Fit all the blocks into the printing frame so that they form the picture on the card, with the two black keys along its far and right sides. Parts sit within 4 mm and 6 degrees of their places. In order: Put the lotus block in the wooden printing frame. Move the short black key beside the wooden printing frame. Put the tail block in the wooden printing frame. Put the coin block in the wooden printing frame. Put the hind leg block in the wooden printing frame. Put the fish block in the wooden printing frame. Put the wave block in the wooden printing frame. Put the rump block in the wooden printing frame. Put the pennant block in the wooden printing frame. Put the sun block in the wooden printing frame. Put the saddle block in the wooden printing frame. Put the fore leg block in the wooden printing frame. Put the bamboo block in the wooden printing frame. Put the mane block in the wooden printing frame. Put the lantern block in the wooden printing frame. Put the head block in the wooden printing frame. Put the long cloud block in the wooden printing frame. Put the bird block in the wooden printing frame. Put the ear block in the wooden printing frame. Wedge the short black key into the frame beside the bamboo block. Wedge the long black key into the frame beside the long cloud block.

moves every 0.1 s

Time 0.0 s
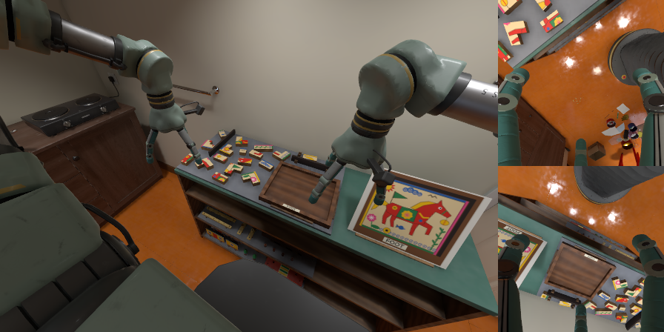C542 R554583322500600500415500552142t500418647i571541647m429541647e604534274 L446589362500600500585500448142t500582647i571459647m429459647e406499312

R500499498 L500498498
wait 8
R501498498 Lt500499500i499501500m501500500
R504498494 Lt500491500i492505500m508505500
R507498488 Lt500488500i490506500m510506500
R514499477 Lt500489500i490505500m510506500
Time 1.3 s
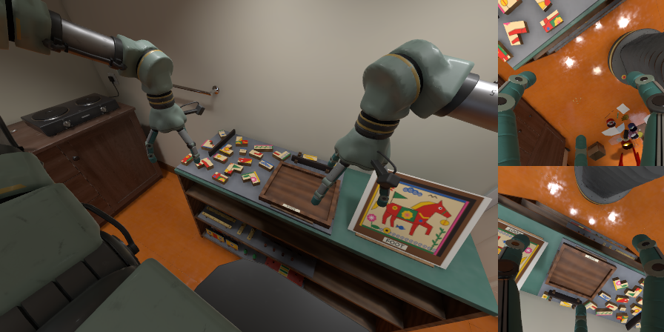C542 R555583321500600500415500553142t500418647i571541647m429541647e606534273 L446589362500600500585500448131t500574647i564463647m436463647e406499311

R521499467 Lt500492500i491505500m509505500
R528499457 Lt500494500i490505500m510506500
R532499450 Lt500495500i490506500m510506500
R534499447 Lt500495500i491506500m510505500
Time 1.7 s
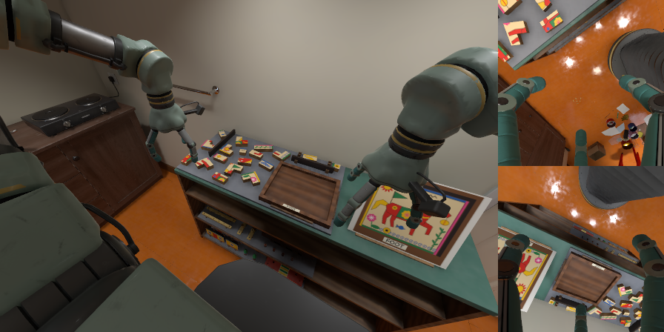C542 R565583306500600500415500552142t500418647i571541647m429541647e616535263 L446589362500600500585500448105t500564647i551470647m449471647e406499312

R535499446 Lt500493500i490506500m510506500
R534498446 L500499499t500492500i490506500m510506500
R534498446 Lt500492500i490506498m510506498
R534498446 Lt500492500i490506494m510506494
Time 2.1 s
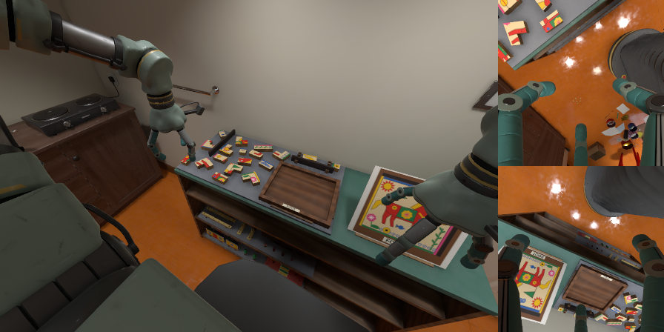C542 R576583288500600500415500552142t500418647i571541647m429541647e628537246 L446589362500600500585500448080t500555647i539478646m461478646e406499312

R535499446 Lt500491499i490506489m510506489
R535499446 Lt500491499i495503494m505503494
R535499447 Lt500488494i496502494m504502494
R534499446 Lt500488491i497501496m503501496
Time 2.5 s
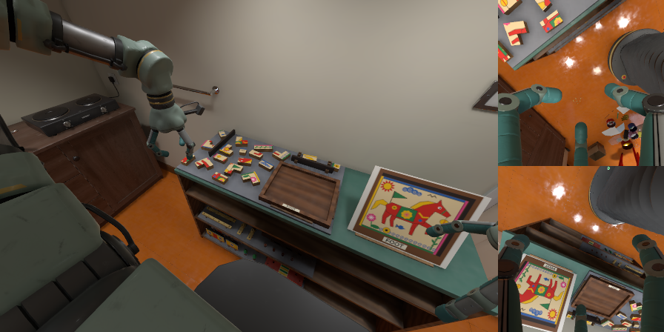C542 R588583270500600500415500552142t500418647i571541647m429541647e636538224 L446589362500600500585500448058t500541643i530483637m470483637e406499312

R534499446 Lt500489489
R534499446 Lt500491497i493504497m507504497
R534499447 Lt500502502i500500499m500500499
R534499447 Lt500501499
